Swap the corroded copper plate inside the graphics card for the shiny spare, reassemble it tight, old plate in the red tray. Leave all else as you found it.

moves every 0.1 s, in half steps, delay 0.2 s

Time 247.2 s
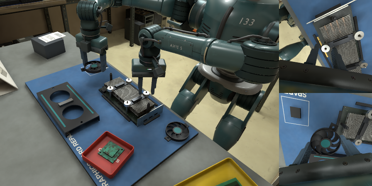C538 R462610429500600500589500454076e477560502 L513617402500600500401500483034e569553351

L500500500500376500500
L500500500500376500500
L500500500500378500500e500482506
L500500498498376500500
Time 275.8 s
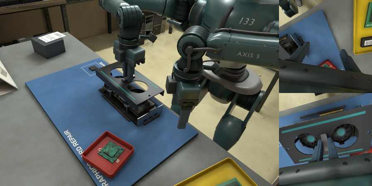C538 R496605403499600500564501423013e475556474 L532600357500600500503500400084e602539329

R500530500e500504500
R500522500
R500516502
R500516500
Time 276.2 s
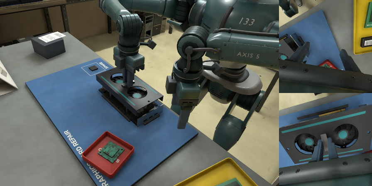C538 R496611403499600500564501423013e474557474 L532600357500600500503500400084e602539329

R500516498
R498522500
R498528500
R498534500 L498502498
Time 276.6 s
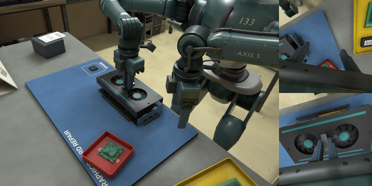C538 R496613403499600500564500423013e474558475 L532600357500600499502499400084e602539329

R498538500
R498538498
R498536498
R498526498
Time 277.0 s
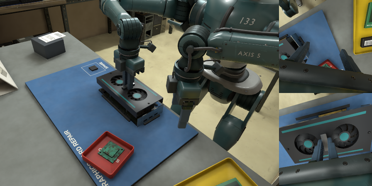C538 R496613403499600500564500423013e474559475 L532600357499600499502499400084e602539329

R498516498
R498506498
R498500498
R498496498
R500492498
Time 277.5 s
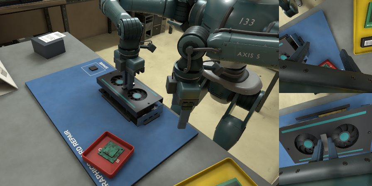C538 R496613403499600500564500423013e474559475 L532600357500600499503499400084e602540329

hold
R500492498
hold
hold
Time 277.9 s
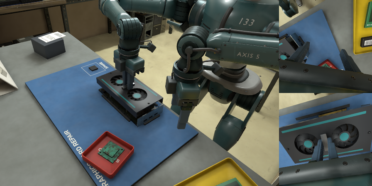C538 R496613403499600500564500423013e474559475 L532600357500600500503500400084e602539329

R500492498500500500510
R500492500500500500508
hold
R500502502
R500498500
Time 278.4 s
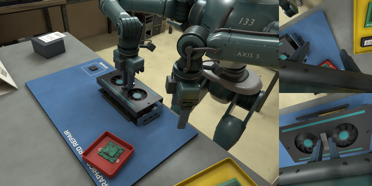C538 R496612403499600500564500423021e474558475 L532600357500600500503500400084e602539329

R500488500
R500474506500500500523
R500464514
R502456536
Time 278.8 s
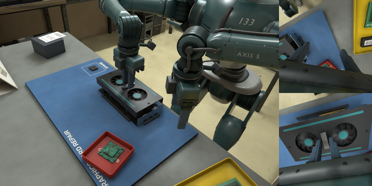C538 R496611403500600500564500423021e474558475 L532600357500600500503500400084e602539329

R507446568
R507444588
R507450592
R507462576
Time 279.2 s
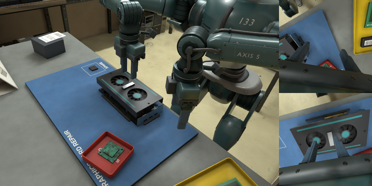C538 R496602411499600500564500423044e475554482 L532600357500600500503500400084e602539329

R505474550
R502486528
hold
R500500502
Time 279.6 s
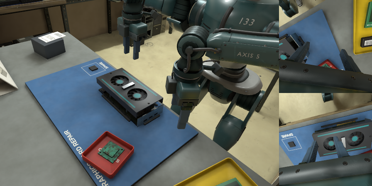C538 R498593426499600499564500423044e477553497 L532600357500600500503500400084e602539329

hold
hold
hold
hold
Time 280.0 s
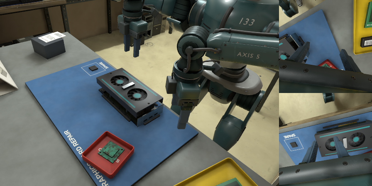C538 R498592428499600500564500423044e477553498 L532600357500600500503500400084e602539329

hold
hold
hold
hold
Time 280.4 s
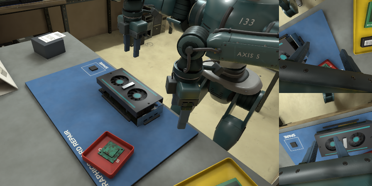C538 R498592428499600500564500423044e477553498 L532600357500600500503500400084e602539329

hold
hold
hold
hold
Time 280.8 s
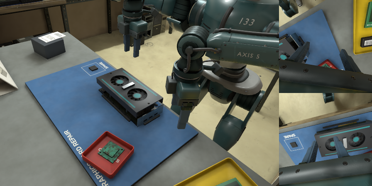C538 R498592428499600500564500423044e477553498 L532600357500600500503500400084e602539329

done
